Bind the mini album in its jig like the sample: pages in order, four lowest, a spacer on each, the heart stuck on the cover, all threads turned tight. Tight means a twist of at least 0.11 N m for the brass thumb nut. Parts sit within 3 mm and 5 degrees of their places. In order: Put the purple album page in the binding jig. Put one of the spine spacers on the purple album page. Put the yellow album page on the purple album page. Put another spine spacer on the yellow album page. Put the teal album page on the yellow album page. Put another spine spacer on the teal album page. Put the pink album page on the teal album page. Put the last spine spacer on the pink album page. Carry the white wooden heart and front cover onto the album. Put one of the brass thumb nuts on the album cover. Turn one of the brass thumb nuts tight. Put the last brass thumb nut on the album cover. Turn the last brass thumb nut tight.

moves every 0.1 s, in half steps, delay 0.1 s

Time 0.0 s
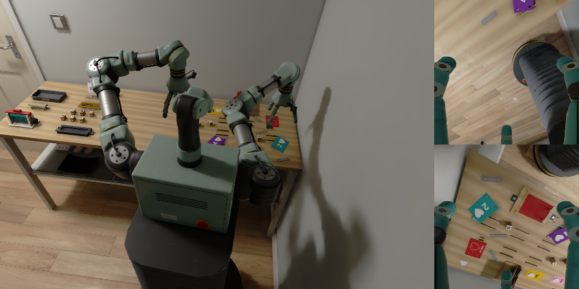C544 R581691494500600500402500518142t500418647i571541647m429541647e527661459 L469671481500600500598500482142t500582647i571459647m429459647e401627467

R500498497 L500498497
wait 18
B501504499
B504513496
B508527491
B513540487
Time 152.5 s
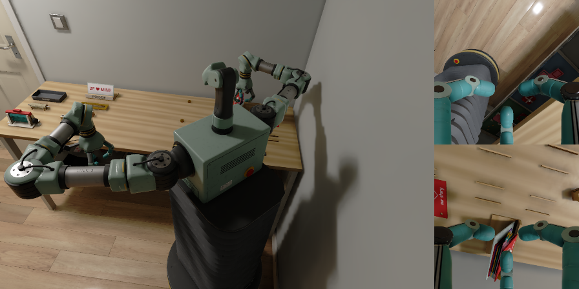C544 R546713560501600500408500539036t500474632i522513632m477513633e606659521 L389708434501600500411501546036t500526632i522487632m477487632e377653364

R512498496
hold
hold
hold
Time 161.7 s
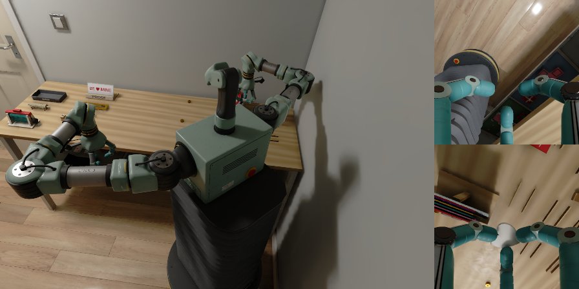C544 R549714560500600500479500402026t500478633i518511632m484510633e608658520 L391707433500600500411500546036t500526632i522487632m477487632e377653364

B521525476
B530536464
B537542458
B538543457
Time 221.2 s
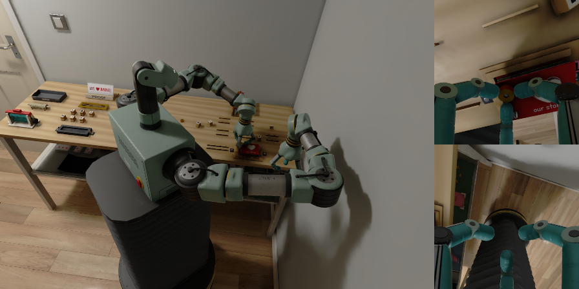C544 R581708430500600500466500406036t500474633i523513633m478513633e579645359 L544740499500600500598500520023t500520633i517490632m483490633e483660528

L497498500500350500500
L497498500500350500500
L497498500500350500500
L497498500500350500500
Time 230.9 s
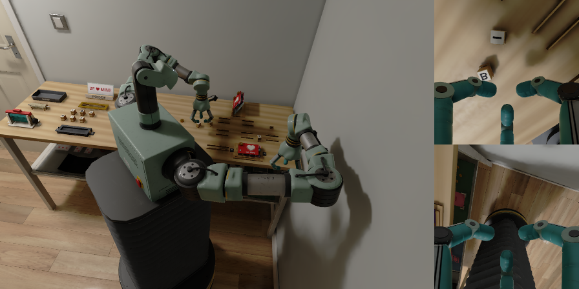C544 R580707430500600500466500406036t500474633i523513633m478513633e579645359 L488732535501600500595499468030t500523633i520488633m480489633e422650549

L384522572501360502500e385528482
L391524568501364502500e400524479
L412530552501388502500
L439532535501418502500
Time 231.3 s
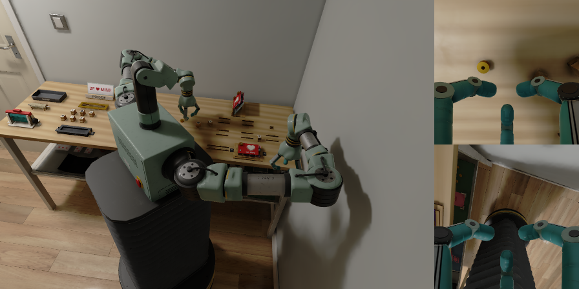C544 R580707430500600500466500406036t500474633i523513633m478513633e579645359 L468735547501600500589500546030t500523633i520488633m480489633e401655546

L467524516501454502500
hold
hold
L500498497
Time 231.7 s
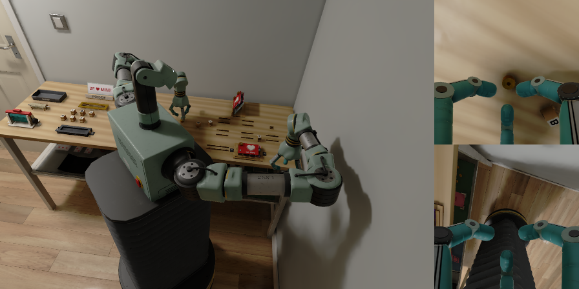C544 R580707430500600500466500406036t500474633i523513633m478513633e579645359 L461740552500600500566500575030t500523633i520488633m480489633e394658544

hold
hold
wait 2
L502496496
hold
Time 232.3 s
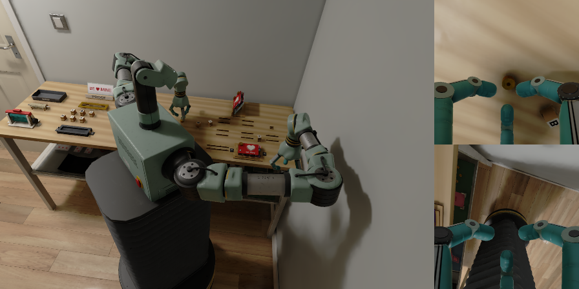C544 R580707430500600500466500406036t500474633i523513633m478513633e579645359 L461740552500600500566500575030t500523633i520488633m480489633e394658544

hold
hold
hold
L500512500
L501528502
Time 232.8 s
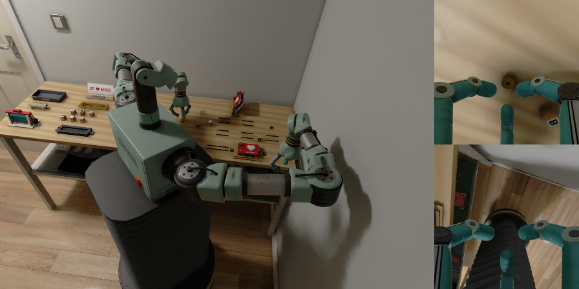C544 R580707430500600500466500406036t500474633i523513633m478513633e579645359 L461740551500600500566500575030t500523633i520488633m480489633e394658544

L501536502
L500534500
L500524497
L500516497
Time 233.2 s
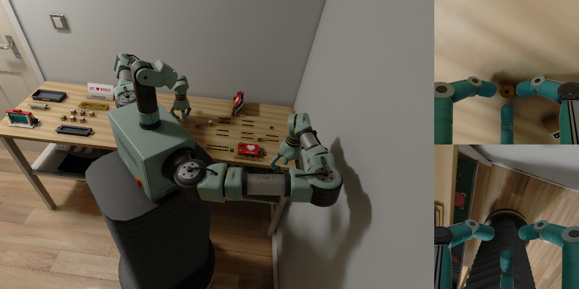C544 R580707430500600500466500406036t500474633i523513633m478513633e579645359 L461746552500600500566500575030t500523633i520488633m480489633e396659545

L500508497
L499504498
hold
hold
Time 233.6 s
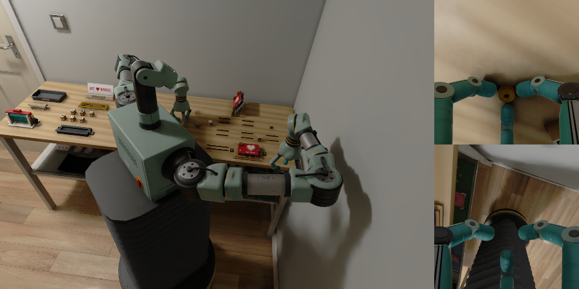C544 R580707430500600500466500406036t500474633i523513633m478513633e579645359 L461748552500600500566500575030t500523633i520488633m480489633e397660545

L499498498
Lt500494500i496502500m505502500
hold
Li496502500m505502499
Lt500496499i496503500m505503499
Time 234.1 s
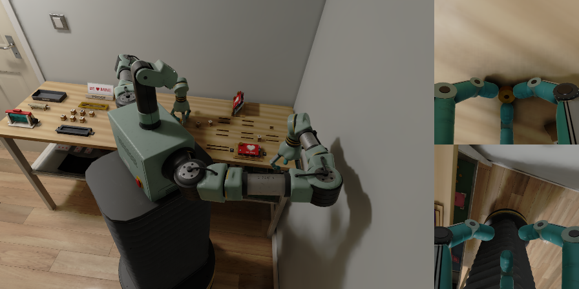C544 R580707430500600500466500406036t500474633i523513633m478513633e579645359 L461748552500600500566500575022t500518633i517490633m483491633e397660545

Lt500496500i496503500m505503500
Lt500501500i500501500m501500500
Lt500497497i494503496m506503496
Lt500493494i489506492m511506491
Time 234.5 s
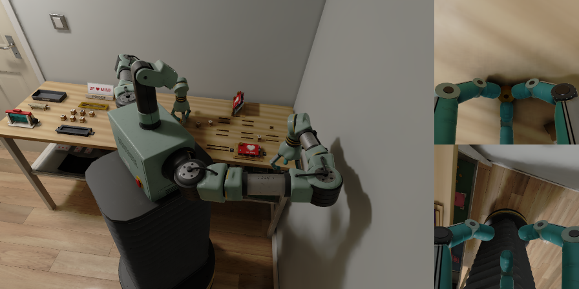C544 R580707430500600500466500406036t500474633i523513633m478513633e579645359 L461748552500600500566500575018t500517633i516491633m486492634e397660545

Lt500489492i485508488m515509488
Li486507490m513508489
L499494498t500490494
L499486498
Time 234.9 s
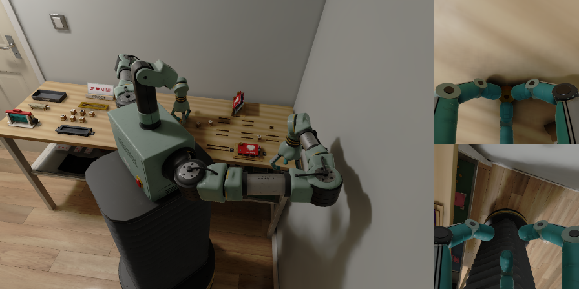C544 R580707430500600500466500406036t500474633i523513633m478513633e579645359 L461748552500600500566500575016t500516632i514492632m487492632e397660545

L499474498
L500462497
L500452497
L500446497
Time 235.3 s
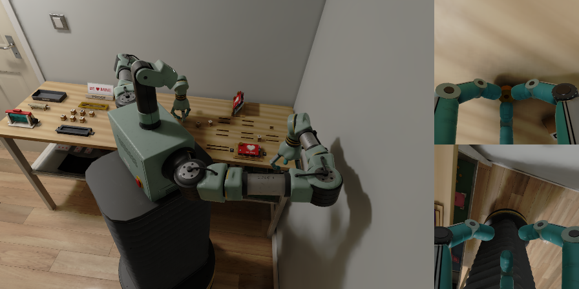C544 R580707430500600500466500406036t500474633i523513633m478513633e579645359 L461744552500600500566500575016t500516632i514492632m487492632e396660545

L499452498
hold
L499486498
hold
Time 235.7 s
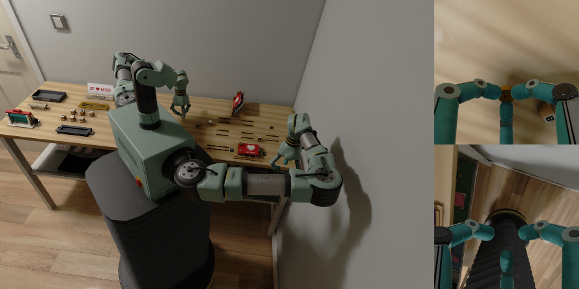C544 R580707430500600500466500406036t500474633i523513633m478513633e579645359 L461738552500600500566500575016t500516632i514492632m487492632e394658544

hold
L523488481500488500500
L548480465500476500500
L582474440500462500500e585484522
L606474425500452500500
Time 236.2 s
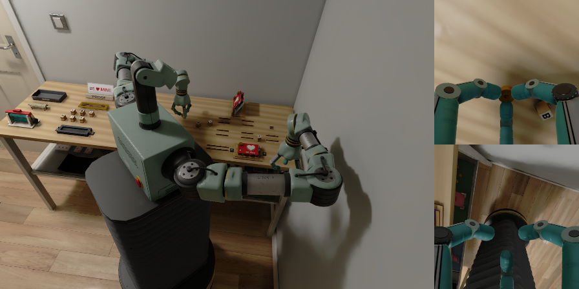C544 R580707430500600500466500406036t500474633i523513633m478513633e579645359 L464736550500600500562500578016t500516632i514492632m487492632e397657545

L621476414500444500500m513509489
L625476411500440500500
L624480409499436498500
L623484410499432498500
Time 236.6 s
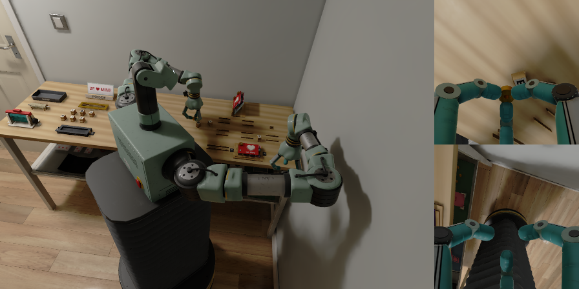C544 R581708430500600500466500406036t500474633i523513633m478513633e579645359 L483733537500600500537500593016t500516632i514492632m487492632e416655549

L623490410499428498500
L625496411500424500500
L625500411500418500500
L625506411500414500500
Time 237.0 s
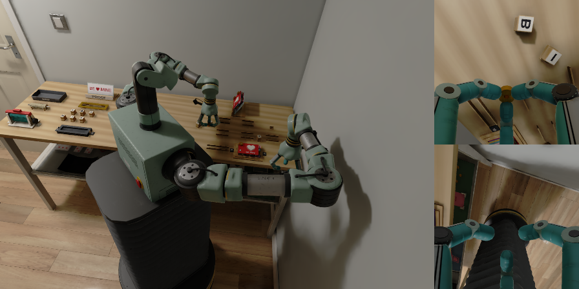C544 R580707430500600500466500406036t500474633i523513633m478513633e579645359 L503731523500600500498500600016t500516632i514492632m487492632e439657548

L624510412500410497500
L624512412500408497500
L622516413500402497500e634536429
L618518414499402498500e622540423
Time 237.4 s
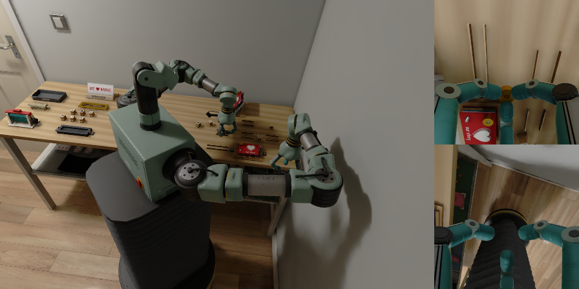C544 R581708430500600500466500406036t500474633i523513633m478513633e579645359 L524733508500600500451500587016t500516632i514492632m487492632e463663540

L600516427499414498500m512510489
L576512444499432498500
L542508469500458500500
hold
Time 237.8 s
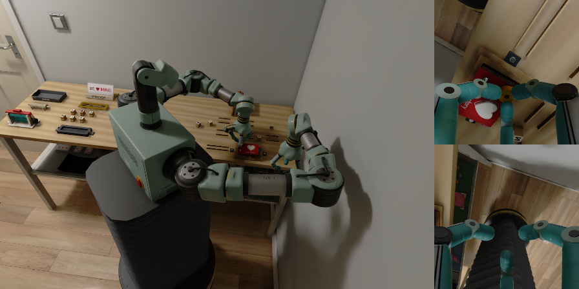C544 R581707430500600500466500406036t500474633i523513633m478513633e579645359 L542736495500600500415500552016t500516632i514492632m486493632e480669529

hold
L497496500500500497500
hold
Li488508490m513509489
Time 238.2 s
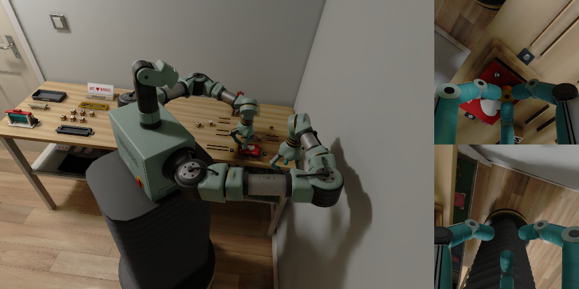C544 R581708430500600500466500406036t500474633i523513633m478513633e579645359 L545737494500600500410500544016t500516632i514492632m486493632e483670526

hold
hold
hold
L495498504
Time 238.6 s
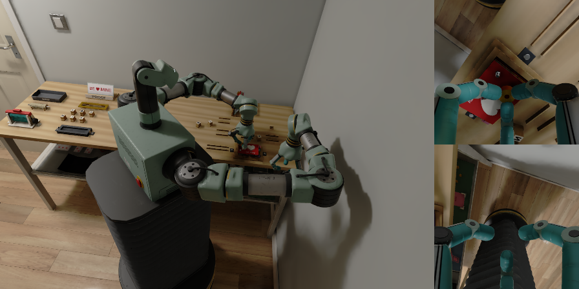C544 R581708430500600500466500406036t500474633i523513633m478513633e579645359 L545737494500600500410500545016t500516632i514492632m486493632e483670526

hold
hold
hold
L489498485
L483500470500498500500
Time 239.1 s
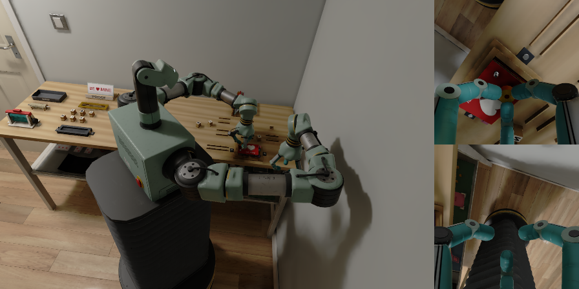C544 R581708430500600500466500406036t500474633i523513633m478513633e579645359 L545737494500600500411500545016t500516632i514492632m486493632e482670527

L481502464
L485502469
L491500481
L496502491
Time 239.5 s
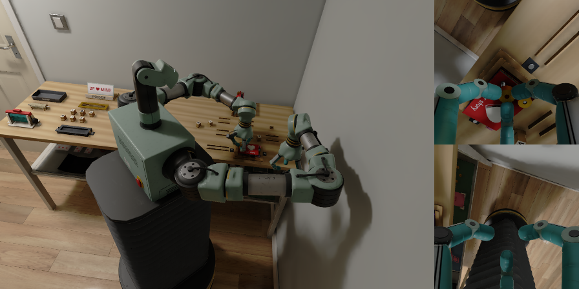C544 R581708430500600500466500406036t500474633i523513633m478513633e579645359 L543737489500600500410500544016t500516632i514492632m486493632e483671526

L496502498
L497506500
L496506501
L497508500
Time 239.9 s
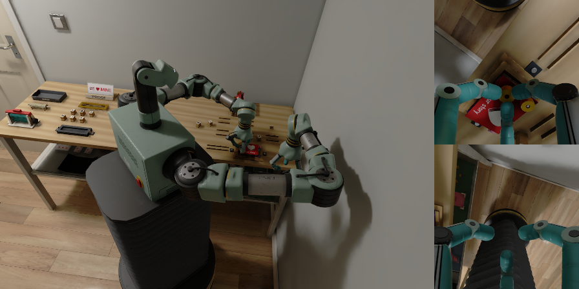C544 R581708430500600500466500406036t500474633i523513633m478513633e579645359 L542738488500600500410500544016t500516632i514492632m486493632e483671526

hold
hold
hold
hold
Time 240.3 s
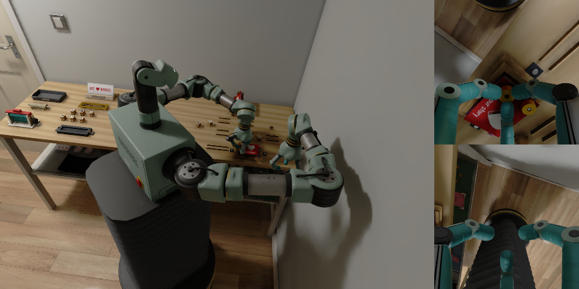C544 R581708430500600500466500406036t500474633i523513633m478513633e579645359 L542739488500600500410500544016t500516632i514492632m486493632e483672526

L497498500500550500500t500489492i487509490m514510488
L497498500500598500500t500488491i486510489m515510487
L497496500500640500500
L496496501500650500500
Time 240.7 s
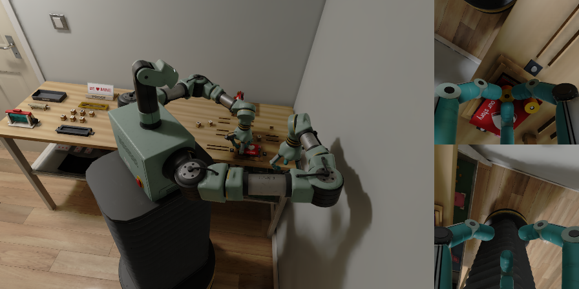C544 R581708430500600500466500406036t500474633i523513633m478513633e579645359 L542740488500600500421500562016t500516632i514492632m486493632e483671526

L496496501500654500500
L496496501500654500500
L497496500500656500500
L498496501500654500500
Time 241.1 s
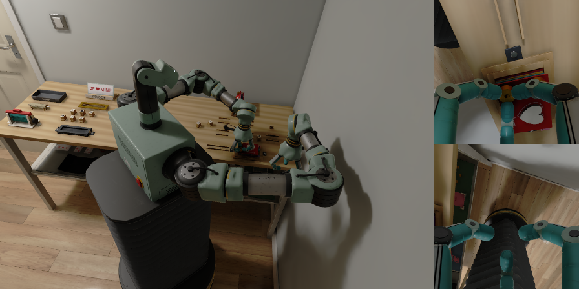C544 R581708430500600500466500406036t500474633i523513633m478513633e579645359 L542739488500600500506500600016t500516632i514492632m486493632e485663525

L498496501500654500500
L497498500499654498500
L497498500499654498500
L497498500499656498500
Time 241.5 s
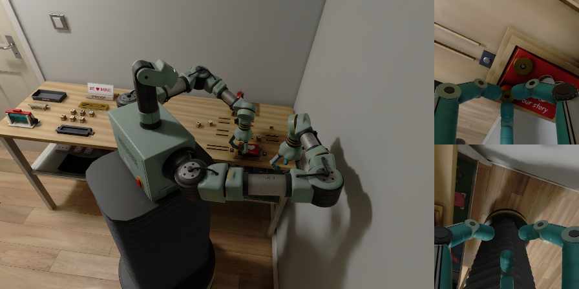C544 R581708430500600500466500406036t500474633i523513633m478513633e579645359 L542739488500600500581500559016t500516632i514492632m486493632e486658525

L497498500500654500500
L497498500500654500500
L497498500500654500500
L497498500500656500500
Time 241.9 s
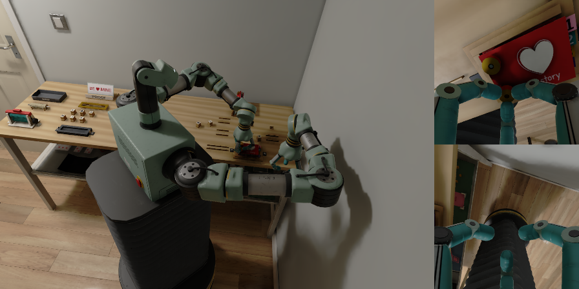C544 R581708430500600500466500406036t500474633i523513633m478513633e579645359 L542740488500600500599500486016t500516632i514492632m486493632e487655524

L497496500500656500500
L496496501500654500500
L496498501500654500500
L496498501498654501500
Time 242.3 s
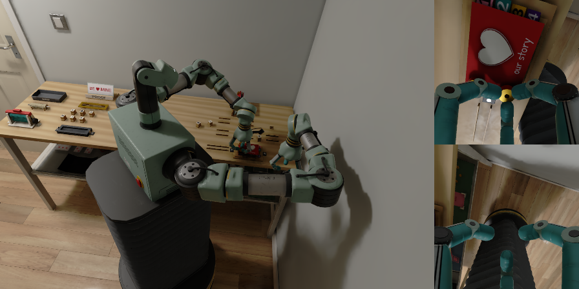C544 R581708430500600500466500406036t500474633i523513633m478513633e579645359 L542740488500600500543500410016t500516632i514492632m486493632e488650522

L497498500498656501500
L497496500498654501500
L497498500500654500500
L497498500500654500500
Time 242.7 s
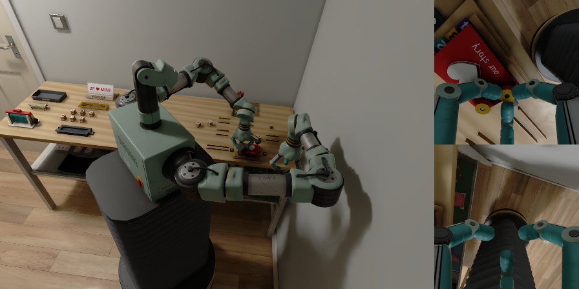C544 R581708430500600500466500406036t500474633i523513633m478513633e579645359 L542740488500600500468500405016t500516632i514492632m486493632e489649521

L497498500500656500500
L497498500500652500500t500490493i489508492m512508490
L497498500500628500500t500497498i496503498m504503497
L497496500500598500500t500501500i501500500m499500500
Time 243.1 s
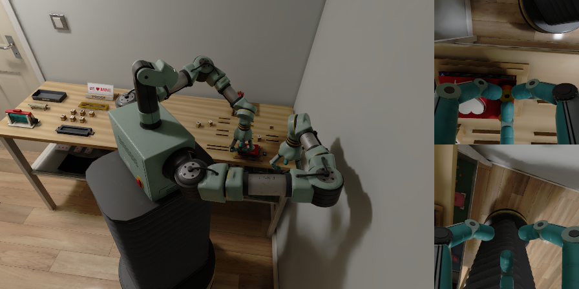C544 R581708430500600500466500406036t500474633i523513633m478513633e579645359 L542740488500600500407500464016t500516632i514492632m486493632e489646520

L497496500500560500500t500502500i502499500m498499500
Lt500503500i503499500m497498500
hold
Lt500502500
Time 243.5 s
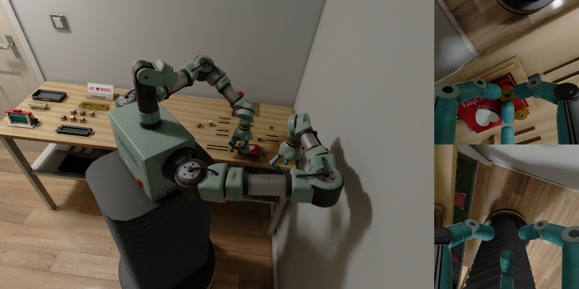C544 R581708430500600500466500406036t500474633i523513633m478513633e579645359 L542740488500600500400500509020t500519633i516491632m484492632e490645520

Li501499500m499499500
Lm499499500
L496498501500474500500
L496498501500428500500i500499501
L497498502500384500500m500499500
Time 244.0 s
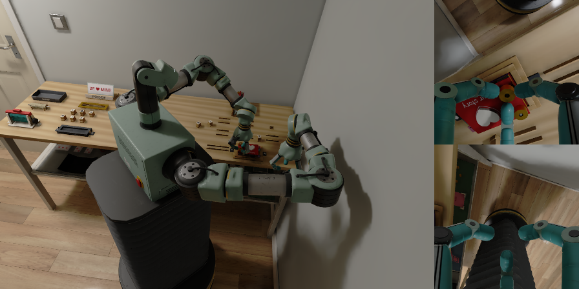C544 R581708430500600500466500406036t500474633i523513633m478513633e579645359 L542740488500600500400500507024t500520633i517491632m483491632e490645520

L498498501500360500500
L498498501502352499500
L497498500502350499500
L497498500500348500500
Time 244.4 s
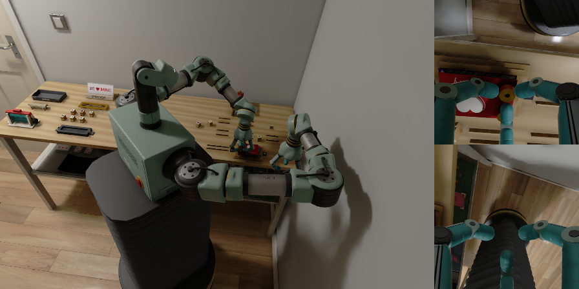C544 R581708430500600500466500406036t500474633i523513633m478513633e579645359 L542740488500600500419500441024t500520633i517490633m483490632e489647520

L496498501499348498500
L497498500499350498500
L497498500500350500500
L497498500500350500500
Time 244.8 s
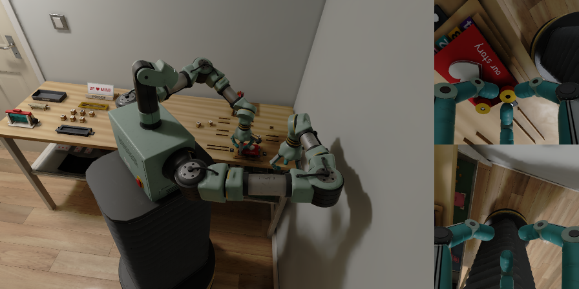C544 R581708430500600500466500406036t500474633i523513633m478513633e579645359 L542740488500600500492500400024t500520633i517490633m483490632e488649522

L497496500500348500500
L496496501502348499500
L497498500500350500500
L496498501500350500500
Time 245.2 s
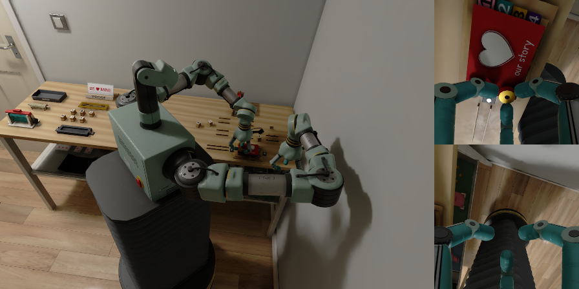C544 R581708430500600500466500406036t500474633i523513633m478513633e579645359 L542740488500600500570500429024t500520633i517490633m483490632e487652523

L497498500500350500500
L497498500500348500500
L497498500500348500500
L497498500500348500500
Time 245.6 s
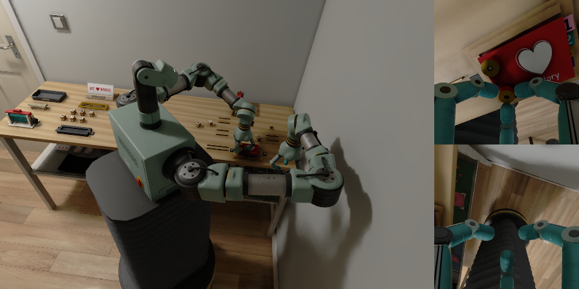C544 R581708430500600500466500406036t500474633i523513633m478513633e579645359 L542740488500600500600500506024t500520633i517490633m483490632e486656524

L497498500502350499500
L497498500502350499500
L497498500500350500500
L497498500500350500500
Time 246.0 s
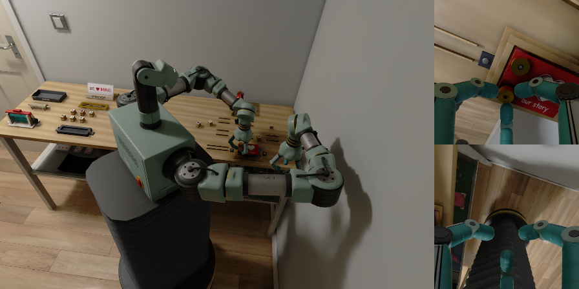C544 R581708430500600500466500406036t500474633i523513633m478513633e579645359 L542740488500600500560500580024t500520633i517490633m483490632e485661525

L497496500499350498500
L497496500500350500500
L496498501500348500500
L496498501500348500500t500495500i496503500m504502500
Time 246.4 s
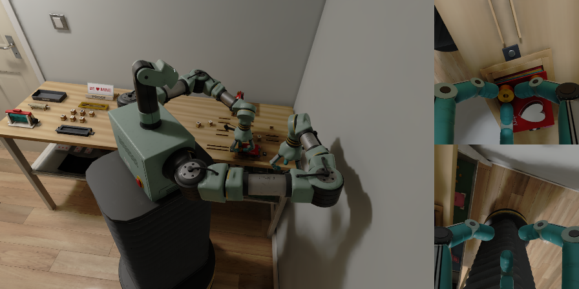C544 R581708430500600500466500406036t500474633i523513633m478513633e579645359 L542740488500600500480500598024t500520633i517490633m483490632e484666526

L496498501500348500500
L498498501500402500500t500495500i496503500
L498498501500496500500t500501500i499500499m500501500
L497498500500586500500t500498498i495502497m504504497
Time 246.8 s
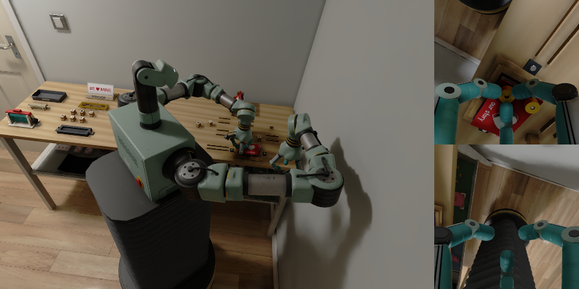C544 R581708430500600500466500406036t500474633i523513633m478513633e579645359 L542740488500600500414500552017t500516633i514492633m485491633e483672526

L497498500502638499500
L497498500500652500500t500496498i496503497
L497498500500656500500m504501498
L498498501500656500500
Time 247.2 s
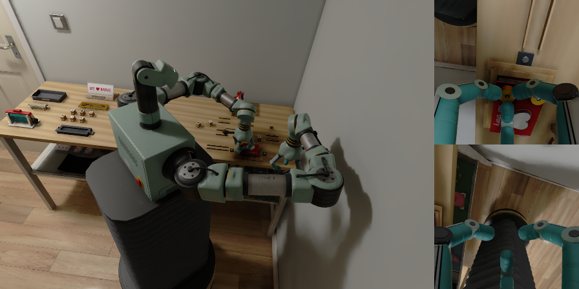C544 R581708430500600500466500406036t500474633i523513633m478513633e579645359 L542740488500600500457500590016t500516632i513492632m485493632e484668526

L497498500500658500500i497504498
L497498500500658500500
L497498500500658500500m504502498
L497500500500656500500
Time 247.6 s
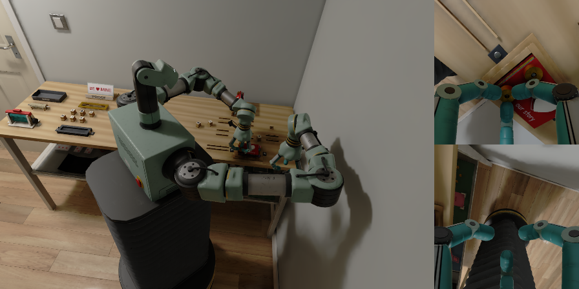C544 R581708430500600500466500406036t500474633i523513633m478513633e580645359 L542740488500600500553500585016t500516632i513492632m486492632e485660525

L497500500500656500500
L497500500500656500500
L497500500500658500500
L497500500500658500500
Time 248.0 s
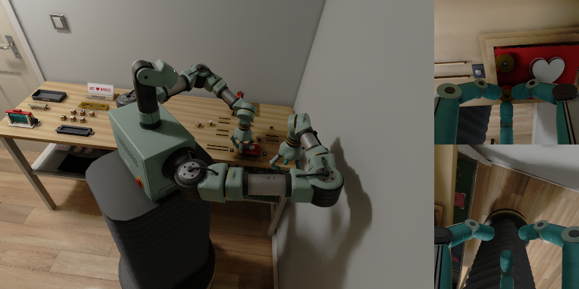C544 R581707430500600500466500406036t500474633i523513633m478513633e580645359 L542740488500600500597500524016t500516632i514492632m486492632e486657524

L497500500500658500500
L497500500500656500500
L497500500500656500500
L496500498500656500500
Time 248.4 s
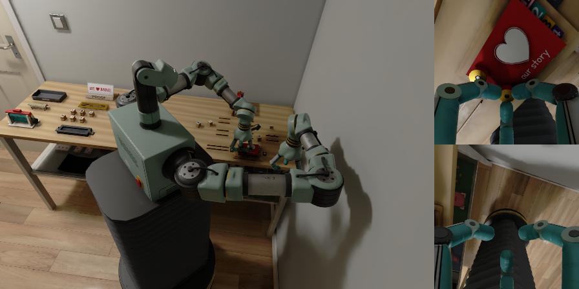C544 R581708430500600500466500406036t500474633i523513633m478513633e580645359 L542740489500600500572500431016t500516632i514492632m486492632e487652523

L496500498500658500500
L496500498500658500500
L497500500501658502500
L497500500501656502500
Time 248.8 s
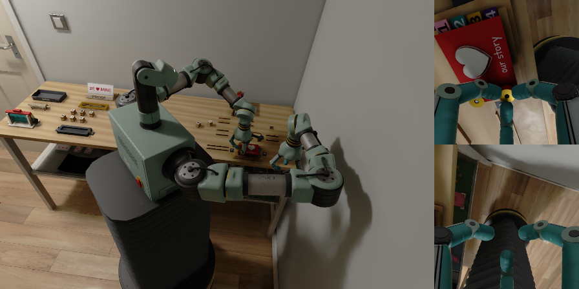C544 R581708430500600500466500406036t500474633i523513633m478513633e580645359 L542740488501600500491500400016t500516632i513492632m486492632e488649522

L497500500501656502500
L496500501500656500500
L496500501500658500500
L496500501500644500500t500498499i499502499m502501499
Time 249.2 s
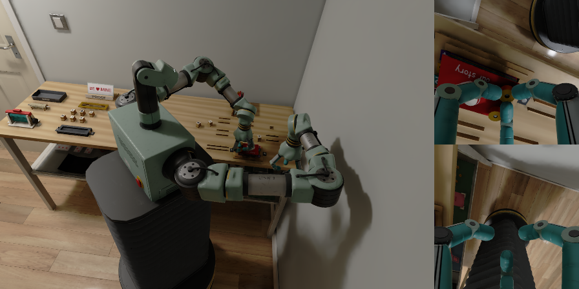C544 R581708430500600500466500406036t500474633i523513633m478513633e580645359 L543740488500600500424500435016t500516632i513492632m486492632e489647520

L496500501500616500500t500500499i499500500m500500501
L496500501500578500500t500502500i501499500m499499500
L496500501500542500500t500503500i503499500m497498500
Li503499500
